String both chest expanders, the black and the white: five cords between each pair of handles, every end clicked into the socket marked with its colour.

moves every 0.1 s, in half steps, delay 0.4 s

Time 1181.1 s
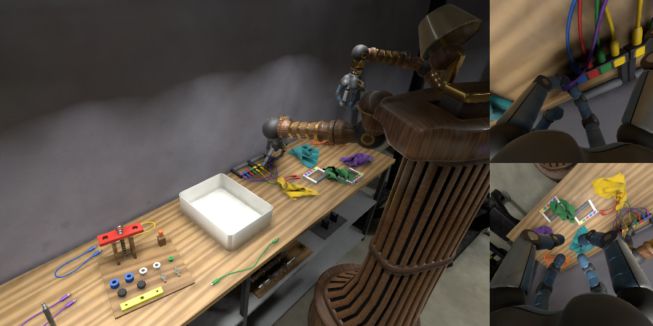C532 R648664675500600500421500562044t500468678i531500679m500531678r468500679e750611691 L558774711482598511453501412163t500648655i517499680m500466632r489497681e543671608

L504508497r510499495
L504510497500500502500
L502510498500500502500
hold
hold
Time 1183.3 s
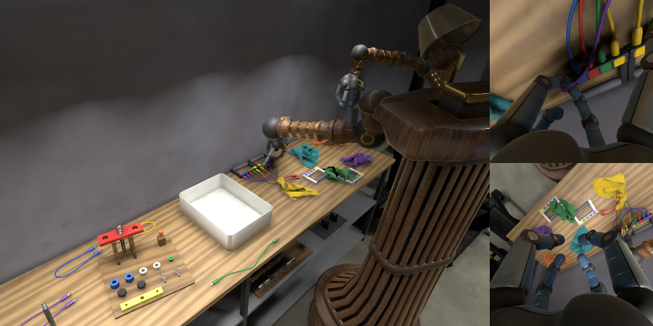C532 R648665675500600500421500562044t500468678i531500679m500531678r468500679e750611691 L558774711480597512454501411163t500648655i517500680m500466632r488495682e543670608

hold
hold
Li483500490r508506495
Lr509506495
Li484499491
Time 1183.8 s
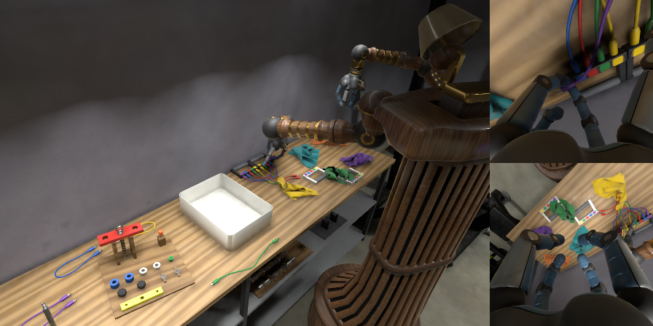C532 R648664675500600500421500562044t500468678i531500679m500531678r468500679e750611691 L558773711480597512454501411163t500648655i516500680m500466632r488494682e543670608

Li488498493r513501493
Li490499494r515500492
Li490499495r515499492
Li490500495
hold
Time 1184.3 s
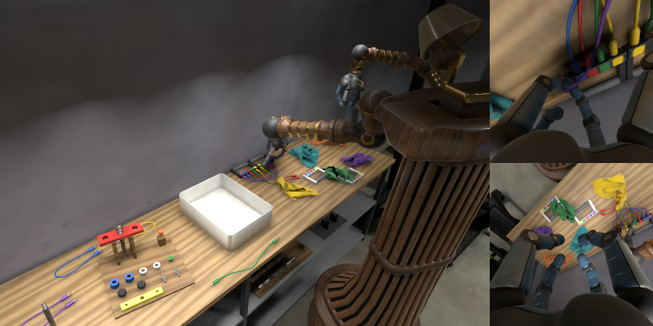C532 R648664675500600500421500562044t500468678i531500679m500531678r468500679e750611691 L558773711480597512454501411163t500648655i513501678m500466632r484498683e543670608

hold
hold
L504496497500490500500
L507496495500480500500
L511498492500472498500e510504511
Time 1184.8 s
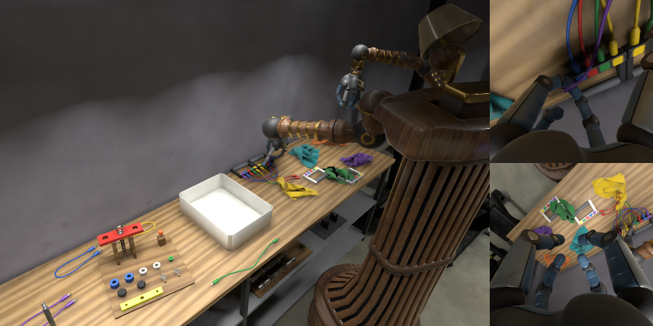C532 R648664675500600500421500562044t500468678i531500679m500531678r468500679e750611691 L558773711480597512454501411163t500648655i514501679m500466632r485496682e543670608

L513498490502466498500
L513498490502464498500
L513498490500464498500
L511498490500464498500
L513498490500464498500e514512514
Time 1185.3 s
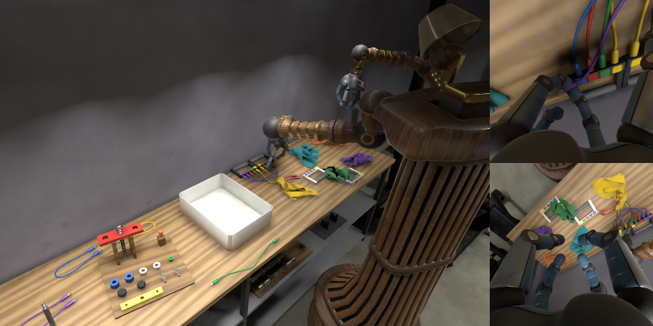C532 R648664675500600500421500562044t500468678i531500679m500531678r468500679e750611691 L560773710479597508473502404163t500648655i514502679m500466632r486496682e544671609

L513498490500464498500e512506512
L513496490500464498500
L513498490500462498500
L513498490502462498500
L513498490502464498500
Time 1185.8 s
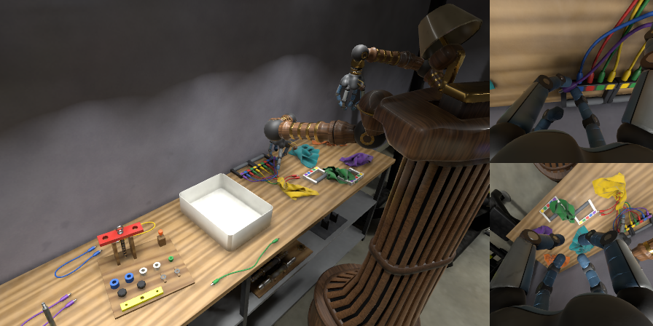C532 R648664675500600500421500562044t500468678i531500679m500531678r468500679e750611691 L563773707480598501505502400163t500648655i514502679m500466632r486496682e546674610

L511498490499464496500
L511498490499464496500e511512508
L513498490500464498500e509508509
L513498490500464498500e509510507
L513500490502466498500e509514505
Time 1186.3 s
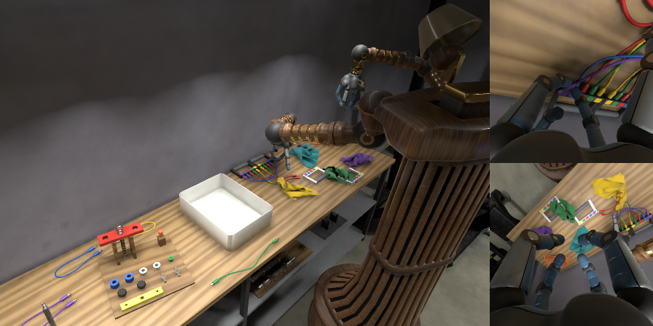C532 R648664675500600500421500562044t500468678i531500679m500531678r468500679e750611691 L565773705483598495540502409163t500648655i514502679m500466632r486496682e547677611

L509510493502474498500
L505524495500482500500
L503528495
L504522497500498500500
L502510500
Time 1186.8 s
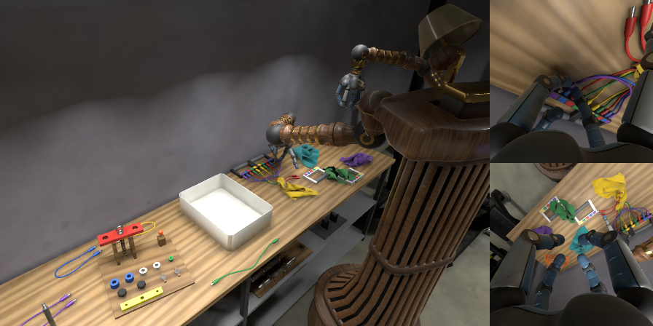C532 R648664675500600500421500562044t500468678i531500679m500531678r468500679e750611691 L568773702488599491569501427163t500648655i514502679m500466632r486496682e548680611

L502502498
hold
hold
hold
hold
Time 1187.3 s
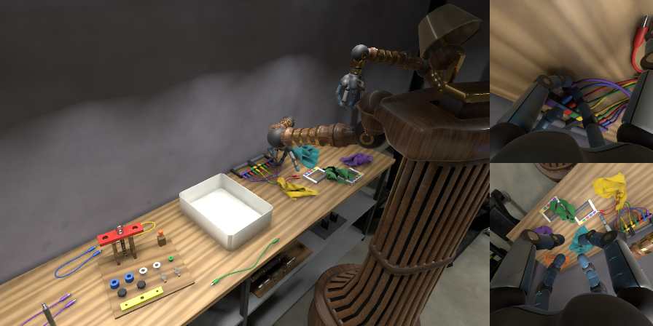C532 R648664675500600500421500562044t500468678i531500679m500531678r468500679e750611691 L569779702489599489573501432163t500648655i514502679m500466632r486496682e550684611

hold
L503500504497498505500
L501500510493496509500
L500500516490494512500
L496502517488494512500
L496502513491496507500
L495498507
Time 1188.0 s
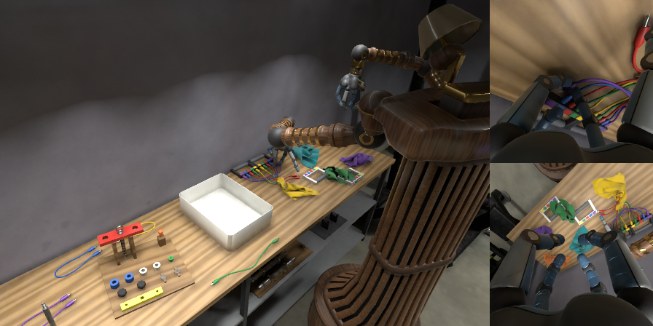C532 R648664675500600500421500562044t500468678i531500679m500531678r468500679e750611691 L568780702487598488574501432163t500648655i514502679m500466632r486496682e551684612

L498496502
L500496500502500502500
L502498498
hold
hold
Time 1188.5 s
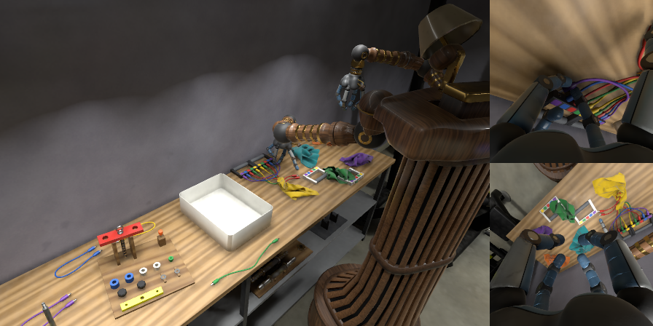C532 R648665675500600500421500562044t500468678i531500679m500531678r468500679e750611691 L567781706482596480576501435163t500648655i514502679m500466632r486496682e558683622

hold
hold
L500498500
hold
L500498502
L498498502
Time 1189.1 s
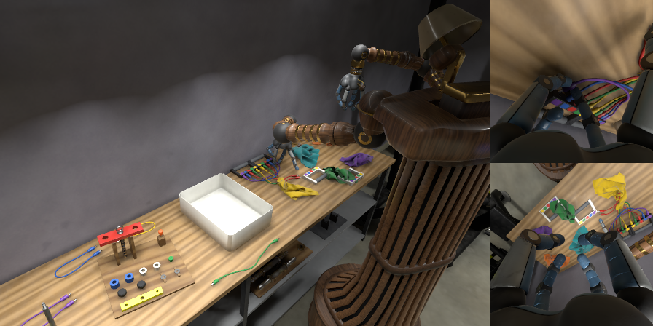C532 R648664675500600500421500562044t500468678i531500679m500531678r468500679e750611691 L567781706481596480576502435163t500648655i514502679m500466632r486496682e558683621

L498496502
L498496500
L498498500
L498498502
hold
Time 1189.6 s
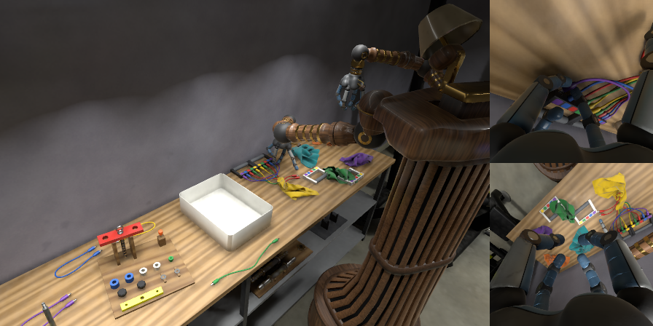C532 R648664675500600500421500562044t500468678i531500679m500531678r468500679e750611691 L566781707481596480576502435163t500648655i514502679m500466632r486496682e559683622

hold
hold
hold
hold
hold
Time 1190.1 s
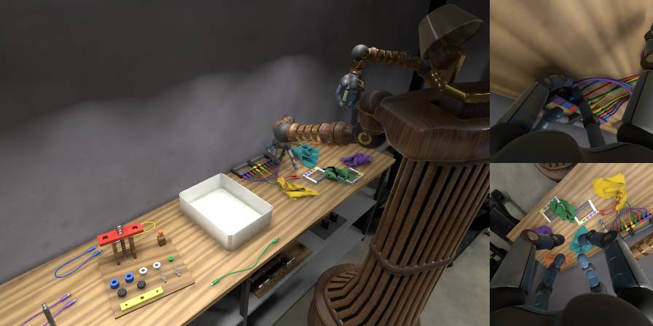C532 R648664675500600500421500562044t500468678i531500679m500531678r468500679e750611691 L565781707481596480576501435163t500648655i513505678m500466632r486498682e559683622

hold
L500498502
L499498504500498500500
L497496507
hold
L500498502
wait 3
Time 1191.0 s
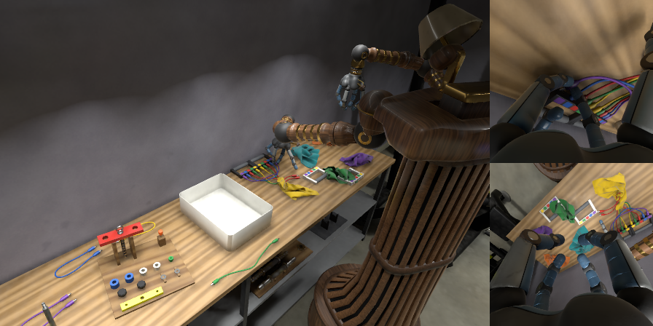C532 R648664675500600500421500562044t500468678i531500679m500531678r468500679e750611691 L565781708482596480577501436163t500648655i511505677m500466632r488496681e560683623

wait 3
Li508500501r492500501
hold
Li508500501r492500501
Li508499500r494501500
Li504498500r496502500
hold
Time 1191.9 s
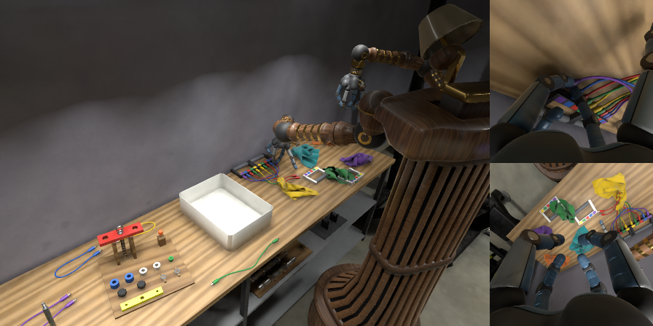C532 R648664675500600500421500562044t500468678i531500679m500531678r468500679e750611691 L564781708482596480577501436163t500648655i513506677m500466632r486497680e560683623

Li500499500r500502500
Lr502501501
Lr504500500
Lr503499500
hold
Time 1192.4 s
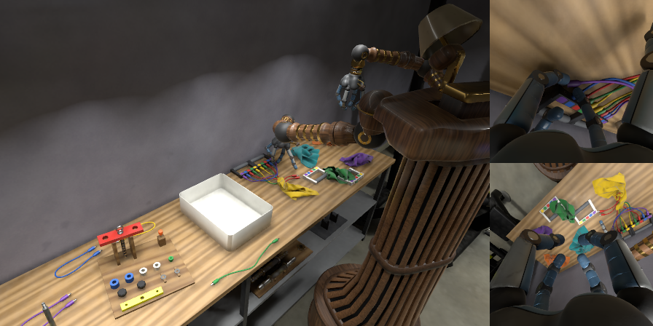C532 R648664675500600500421500562044t500468678i531500679m500531678r468500679e750611691 L564781708481596480577501436163t500648655i521504678m500466632r480498680e560683623

Lr500499500
L502494498r499499500e508496511
L502486498r499500500e503488510
L502474498i499498501r498501499
L502468498502508498500i499497501
L500466500503516495500r498502499
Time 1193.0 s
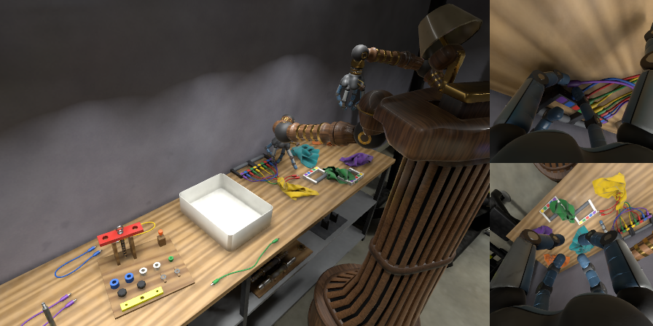C532 R648664675500600500421500562044t500468678i531500679m500531678r468500679e750611691 L564781708482596480577501436163t500648655i521504677m500466632r484498680e560683623

L498474500505524491500
L498484500506530489500i499499500
L496490501506532487500r499500500
L496488503506532487500r499500500
L498488500506532487500e483494482
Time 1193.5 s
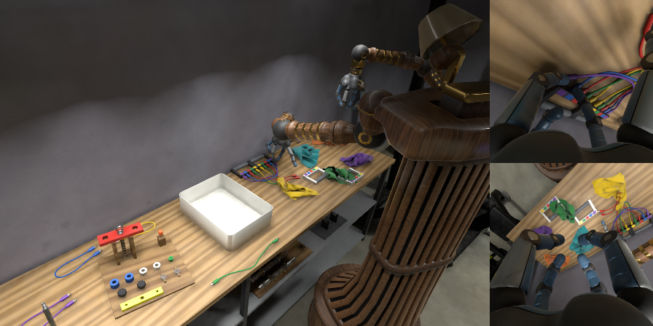C532 R648664675500600500421500562044t500468678i531500679m500531678r468500679e750611691 L564775709482597483573501431163t500648655i521501678m500466632r482499679e557679622

L498490500508532487500e484494484
L496490501508530489500
L496488501506530489500
L498490500504526489500
L500492502505520491500
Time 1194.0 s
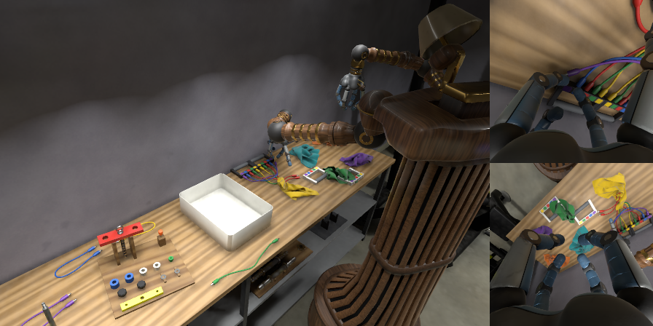C532 R648665675500600500421500562044t500468678i531500679m500531678r468500679e750611691 L563772710490599493548498412163t500648655i520500678m500466632r481500679e550678615

L500496500503510495500
hold
L504498497500500500500
hold
hold
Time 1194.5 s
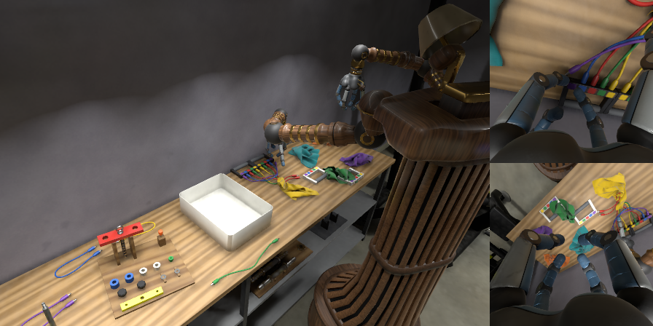C532 R648664675500600500421500562044t500468678i531500679m500531678r468500679e750611691 L562770711499600500524500403163t500648655i520500678m500466632r480500679e546678609

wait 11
Li508500500
hold
Li508500500
Li509500500
Li508500501
hold
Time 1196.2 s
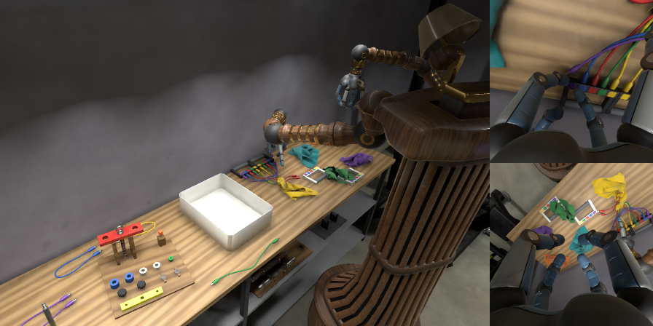C532 R648664675500600500421500562044t500468678i531500679m500531678r468500679e750611691 L562770711500600501522501403163t500648655i521500678m500466632r480500679e546678609

hold
hold
hold
L504502497500492500500
L506506497500482500500
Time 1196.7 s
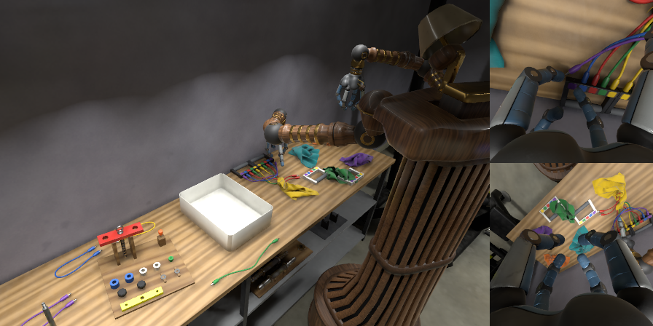C532 R648664675500600500421500562044t500468678i531500679m500531678r468500679e750611691 L562770711500600501522501403163t500648655i534500679m500466632r480500679e546678609

L508512497500476500500
L508514497500470500500
L510514497500468500500e512512510
L510516497500468500500e512510510
L508518499500474500500
L506520497500480500500
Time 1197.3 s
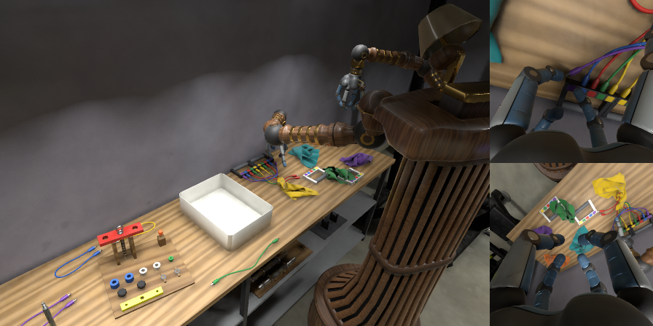C532 R648664675500600500421500562044t500468678i531500679m500531678r468500679e750611691 L563772710500600500534500406163t500648655i534500679m500466632r480500679e547680609

L504520497
L504518497
L504516499
L502512500
L502504498500498502500
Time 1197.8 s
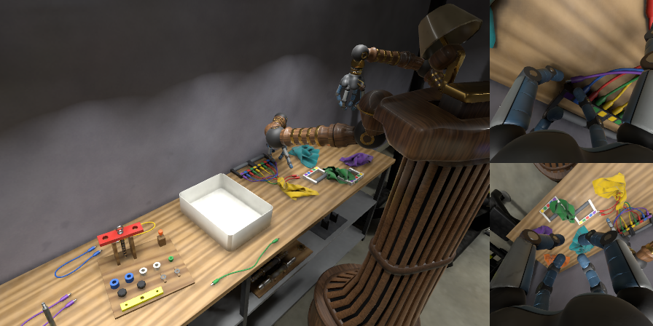C532 R648664675500600500421500562044t500468678i531500679m500531678r468500679e750611691 L564777710500600500558500418163t500648655i534500679m500466632r480500679e549683609

L502500498
Lr497501501
Lr495501502
L504498497502502500500r494501503
L508498497502508500500r493502503
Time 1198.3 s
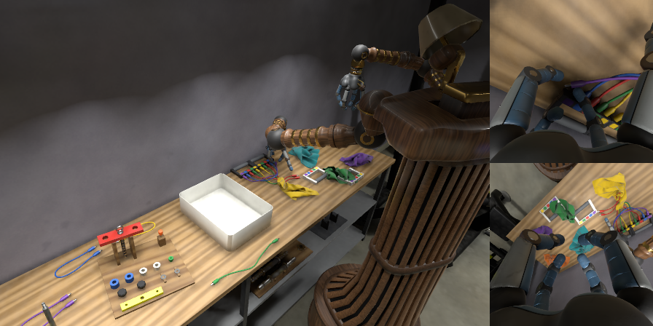C532 R648664675500600500421500562044t500468678i531500679m500531678r468500679e750611691 L565781710500600500559500419163t500648655i534500679m500466632r482500678e550686609

L511500494500516500500r493502503
L517500493500526500500
L521500493500532498500r496501501e503494510
L521500493500532498500r500501500
L523500493500532500500r505500498
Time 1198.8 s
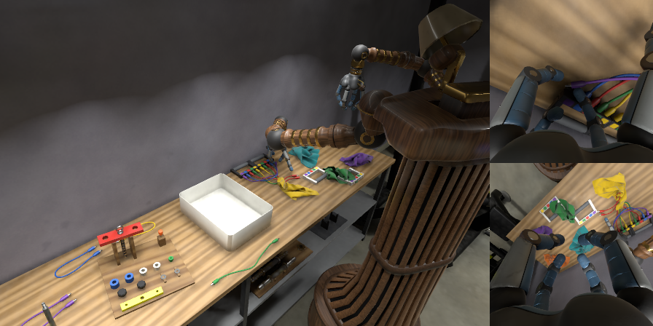C532 R648664675500600500421500562044t500468678i531500679m500531678r468500679e750611691 L565781710499600500557501418163t500648655i534500679m500466632r480500679e550686609

L525500490500532500500r510499496
L523498491500532500500r512499495
L521498489500532500500r505499498
L519496489500532500500r498500501e501494508
L515486492500526500500i501500500r495500502e499488508
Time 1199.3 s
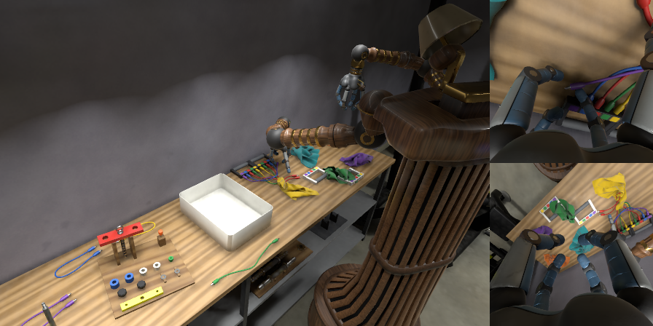C532 R648664675500600500421500562044t500468678i531500679m500531678r468500679e750611691 L570781709500600500531500405163t500648655i534500679m500466632r477501680e549684609

L511476494500516500500e499488510
L506466499500508500500e497482508
L503460504
L501464504
L502472500
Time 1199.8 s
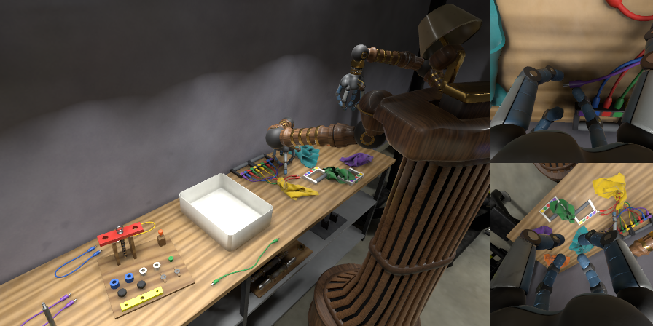C532 R648664675500600500421500562044t500468678i531500679m500531678r468500679e750611691 L575781706500600500502500400163t500648655i534500679m500466632r483500678e548683608

L502484500
hold
hold
hold
hold
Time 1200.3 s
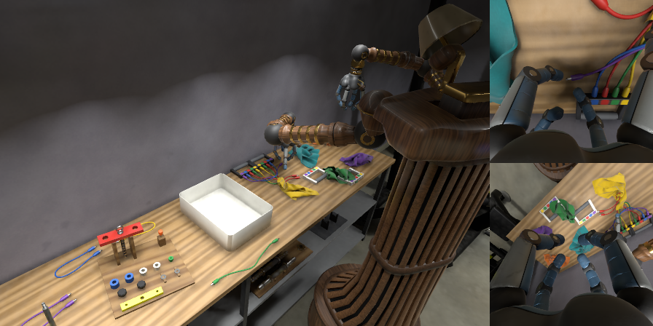C532 R648664675500600500421500562044t500468678i531500679m500531678r468500679e750611691 L575772707499600501498501400163t500648655i535500679m500466632r481500678e546678609

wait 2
Li492500501
hold
Li492500501
Li491500499
Li492500499
hold
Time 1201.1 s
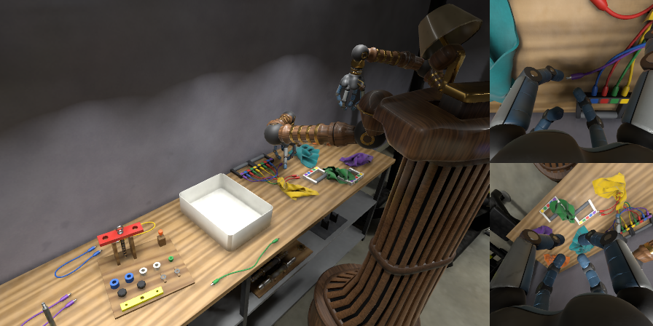C532 R648664675500600500421500562044t500468678i531500679m500531678r468500679e750611691 L575772707500600500498500400163t500648655i532500680m500466632r481500678e546678609

hold
hold
hold
L500494502500510500500
L499492504500520500500
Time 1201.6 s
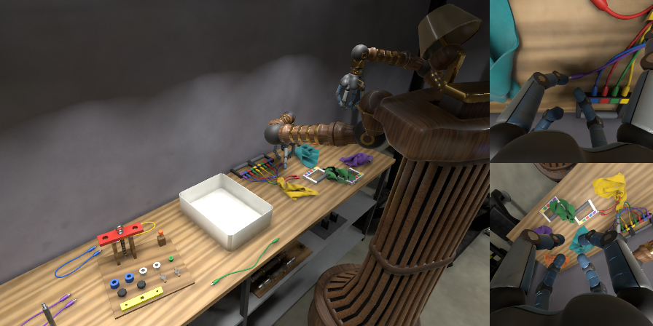C532 R648664675500600500421500562044t500468678i531500679m500531678r468500679e750611691 L575772707500600500498500400163t500648655i521500679m500466632r481500678e546678609

L497490508500532500500
L496490513500540500500
L496490511500534500500
L499492506500524500500r499500500e507486517
L500494502500512500500e506490515
hold
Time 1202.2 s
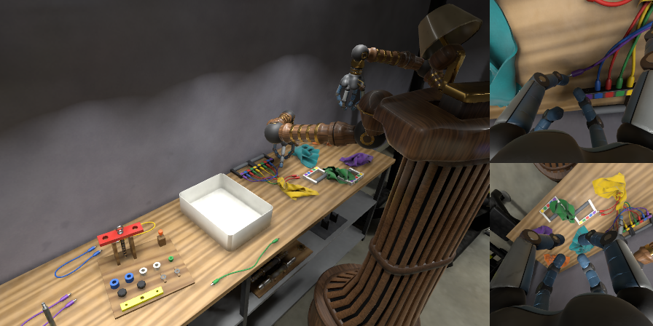C532 R648664675500600500421500562044t500468678i531500679m500531678r468500679e750611691 L574770709500600500479500402163t500648655i520500679m500466632r481500678e546677610

hold
L504498499500500502500
hold
L502498498
L502498498500500500500
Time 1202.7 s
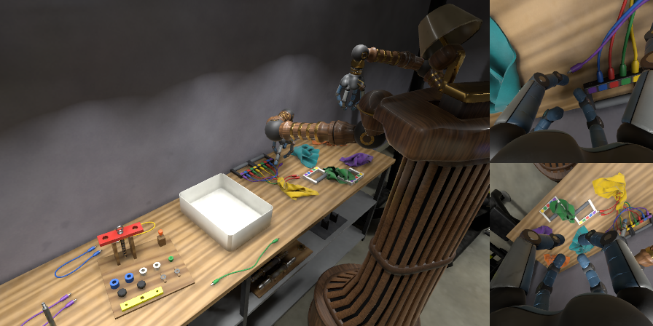C532 R648664675500600500421500562044t500468678i531500679m500531678r468500679e750611691 L573769710500600500465500406163t500648655i520500679m500466632r480500678e547674612

L502498498
hold
hold
L501508490500506500500
L499518482500514500500
L498528472500520500500
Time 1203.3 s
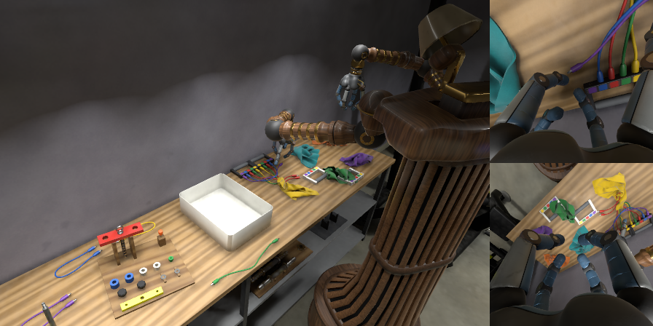C532 R648664675500600500421500562044t500468678i531500679m500531678r468500679e750611691 L574769710500600500464500407163t500648655i520500679m500466632r480500678e547674612

L497534468500524500500
L498536476500520500500
L500534484500512500500
L501526492
L502514498
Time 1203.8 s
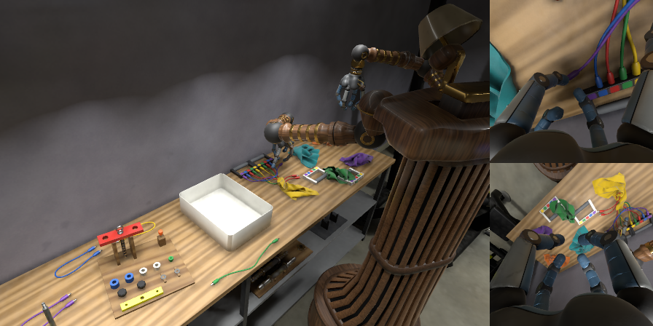C532 R648664675500600500421500562044t500468678i531500679m500531678r468500679e750611691 L573775706500600500453500412163t500648655i520500679m500466632r480500678e546677609

hold
Li500499500
hold
Li500498500
hold
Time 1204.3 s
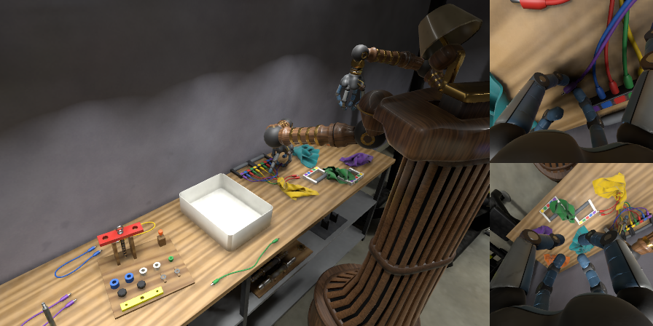C532 R648664675500600500421500562044t500468678i531500679m500531678r468500679e750611691 L573782703500600500446500416163t500648655i520501679m500466632r480500678e546681607

Li501498501
Lr500501501
Li502498501
hold
Li503499501
Li492500499r508500499
Li487500495r513500494
Li488500495r512500495
L502500498i492500496r509500495
Li493500497
hold
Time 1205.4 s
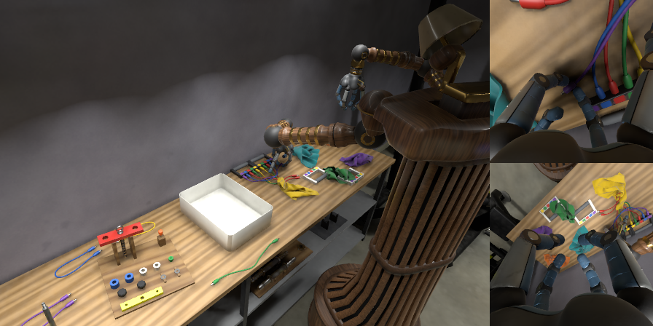C532 R648664675500600500421500562044t500468678i531500679m500531678r468500679e750611691 L572782703500600500446500416163t500648655i517499679m500466632r484500679e546681607

hold
Li494500497
Lr508500496
hold
hold
L502492498
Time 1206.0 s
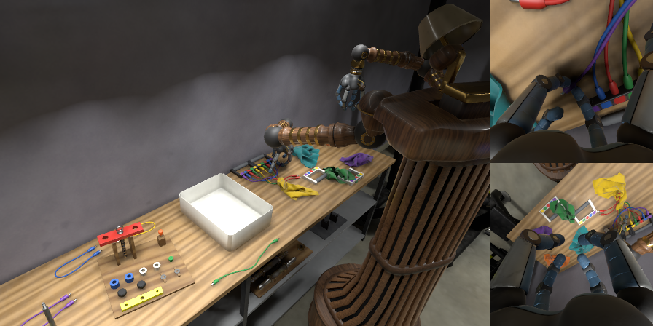C532 R648664675500600500421500562044t500468678i531500679m500531678r468500679e750611691 L572782703500600500447500415163t500648655i515499678m500466632r486500678e546681606

L502484498
L502478500e499486508
L502478500
L502484500
hold
hold
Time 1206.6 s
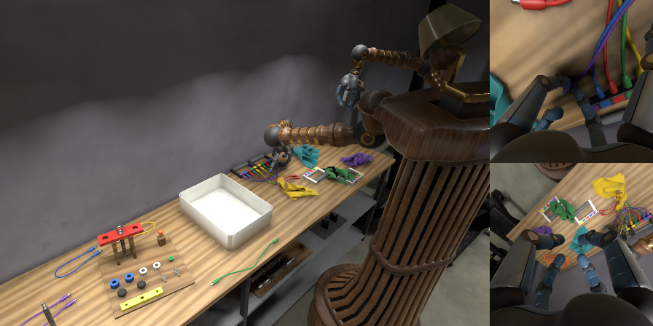C532 R648665675500600500421500562044t500468678i531500679m500531678r468500679e750611691 L572781703500600500447500415163t500648655i515499678m500466632r486500678e545680606

hold
hold
hold
hold
L504488497
L500478500
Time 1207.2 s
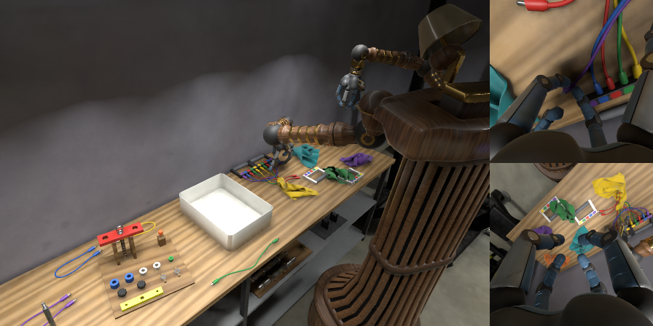C532 R648664675500600500421500562044t500468678i531500679m500531678r468500679e750611691 L572778703500600500447500415163t500648655i515499678m500466632r486500678e545678606

L491474505503500504500
L479474511505500507500
L466482517506500511500
L457494523508498515500
L459500522508498515500
L464500519508500513500e506494511
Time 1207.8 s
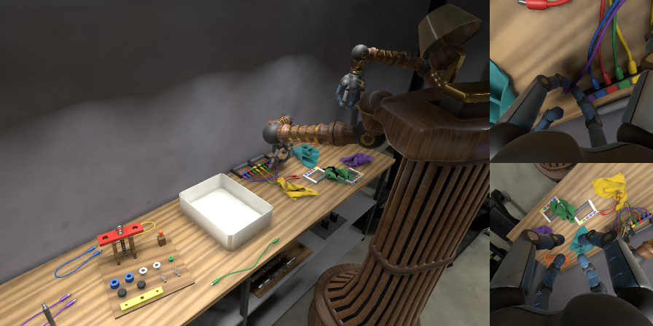C532 R648664675500600500421500562044t500468678i531500679m500531678r468500679e750611691 L571774704499600501447500415163t500648655i515499678m500466632r486500678e544677606

L477504511505500509500e505496509
L492508503e507504507
L500506498502500502500e505504505
L502500498e505504505
hold
